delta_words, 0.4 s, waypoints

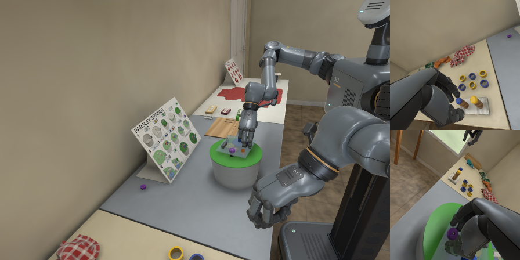R 198 490 779, 0 100 1, -47 1 -88, 30, tips 16 23 124, 26 70 124, 6 70 125, -13 40 66. L 130 373 302, 1 100 1, 99 -1 12, 23, tips 16 -27 124, 25 -67 125, 6 -67 125, -13 -40 66. Base. Camera 662, -4 47 88, 100 7 0

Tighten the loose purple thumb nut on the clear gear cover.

R up 1 near 1 ccw 25t500500500i500500500m500500500r500500500 L near 1t500500500i500500500m500500500r500500499 B500500500
